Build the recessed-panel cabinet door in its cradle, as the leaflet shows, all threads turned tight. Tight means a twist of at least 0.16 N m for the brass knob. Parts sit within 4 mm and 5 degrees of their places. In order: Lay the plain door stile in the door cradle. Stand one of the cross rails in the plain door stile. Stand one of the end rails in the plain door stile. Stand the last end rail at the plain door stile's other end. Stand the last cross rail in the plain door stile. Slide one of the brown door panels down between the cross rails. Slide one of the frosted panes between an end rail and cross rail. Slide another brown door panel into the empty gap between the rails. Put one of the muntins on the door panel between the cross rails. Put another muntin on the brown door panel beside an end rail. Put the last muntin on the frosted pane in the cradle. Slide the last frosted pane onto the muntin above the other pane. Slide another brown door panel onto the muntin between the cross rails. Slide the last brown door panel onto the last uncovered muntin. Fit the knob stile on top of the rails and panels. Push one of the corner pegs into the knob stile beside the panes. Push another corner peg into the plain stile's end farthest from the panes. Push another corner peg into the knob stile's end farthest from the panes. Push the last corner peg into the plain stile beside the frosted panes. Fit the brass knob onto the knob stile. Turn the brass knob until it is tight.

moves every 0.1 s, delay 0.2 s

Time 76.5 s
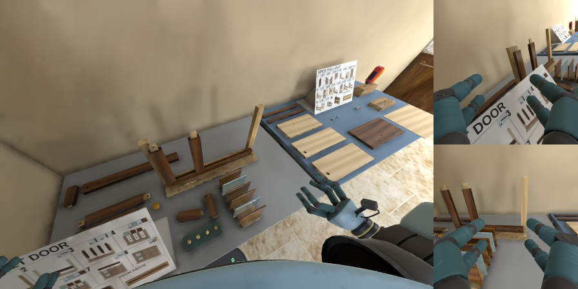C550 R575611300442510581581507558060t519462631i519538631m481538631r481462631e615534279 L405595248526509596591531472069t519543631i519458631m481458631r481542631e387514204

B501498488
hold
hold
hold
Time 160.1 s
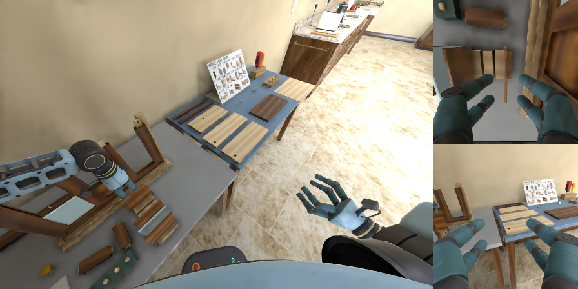C550 R575610300442510581581507558060t519462631i519538631m481538631r481462631e615533279 L414634308500600499424500565035t519526631i519474631m481474631r481526631e375551248

L500505499
L500510499t500496500m500504500r500495500
L500514499t500496500i500504500m500504500r500495500
L500518499t500496500i500504500m500504500r500495500
L500519499t500496500i500504500m500504500r500495500
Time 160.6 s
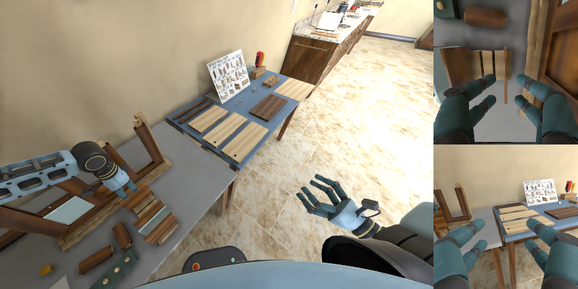C550 R575610300442510581581507558060t519462631i519538631m481538631r481462631e615533279 L414636308500600500424500565027t519522631i519479631m481477631r481522631e375552248

L499519499t500496500i500504500m500504500r500495500
L499516499t500496500i500504500m500504500r500495500
L500512499t500496500i500504500m500504500r500495500
L500508499t500496500i500504500m500504500r500495500
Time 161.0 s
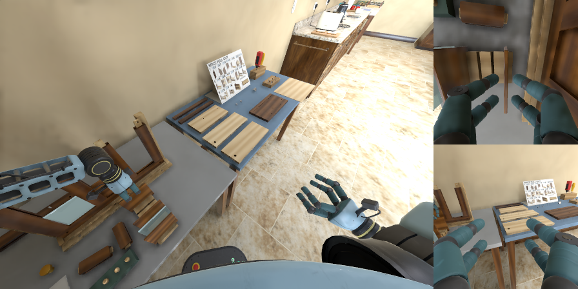C550 R575610300442510581581507558060t519462631i519538631m481538631r481462631e615533279 L414642308500600499424500565018t519518631i519483631m481482631r481516631e376554250

L500505499t500496500i500504500m500504500r500495500
Lt500496500i500504500m500504500r500495500
L500501499t500496500i500504500m500504500r500495500
Lt500496500i500504500m500504500r500497500
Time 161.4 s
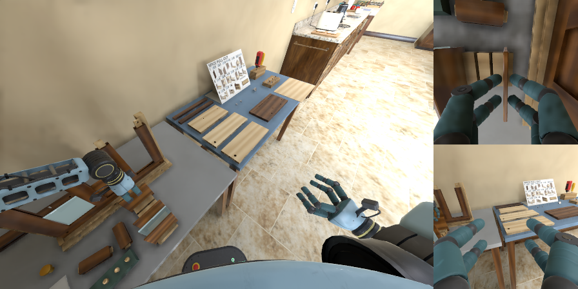C550 R575610300442510581581507558060t519462631i519538631m481538631r481462631e615533279 L414646308500600499424500565009t519513631i519487631m481486631r481510631e377555251

L500499499t500496500i500499500m500499500r500500499
L500497499t500496498i500507497m500506497r500492496
L500494499t500487493i500523488m500522489r500476487
L500488499t500479486i500536476m500535477r500465476
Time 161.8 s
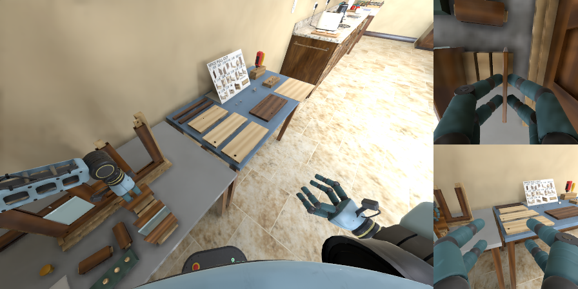C550 R575610300442510581581507558060t519462631i519538631m481538631r481462631e615533279 L414646308500600500424500565004t519509631i519489631m481488631r481509632e377555251

L500478499t500476485i500538472m500537473r500463472
L500466499e496488492
L500453499e497485488
L500442500e496485487
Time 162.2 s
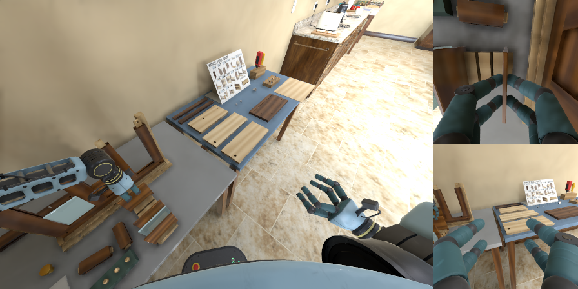C550 R575610300442510581581507558060t519462631i519538631m481538631r481462631e615533279 L414642307500600500424500565000t519507629i519491631m481490630r481506630e376554250

L500434504e497483489
L501430510
L502429520500501499500
L504431528500502499500
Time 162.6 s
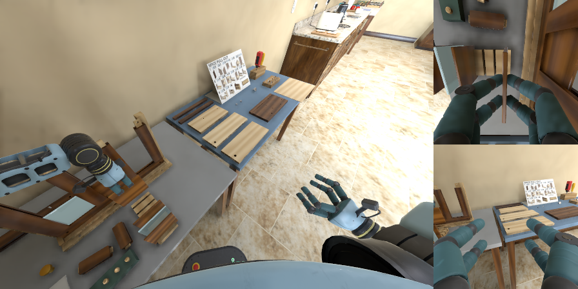C550 R575610300442509581581507558060t519462631i519538631m481538631r481462631e615533279 L414624308500600500424500565000t519507629i519491631m481490630r481506630e375549245

L505432535
L505433540e517473533
L506432541
L505432541501500500500
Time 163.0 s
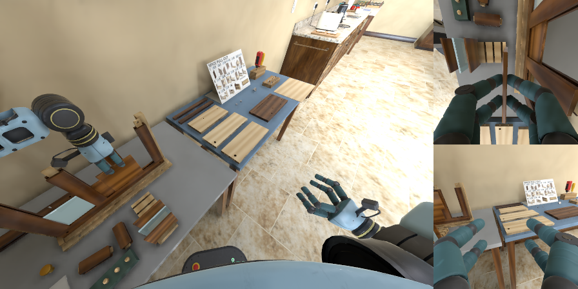C550 R575610300442509581581507558060t519462631i519538631m481538631r481462631e615533279 L414601317501600500425500566000t519507629i519491630m481490630r481506630e377543250

L504432538501499500500
L502434535
L499444529501498499500
L496456523
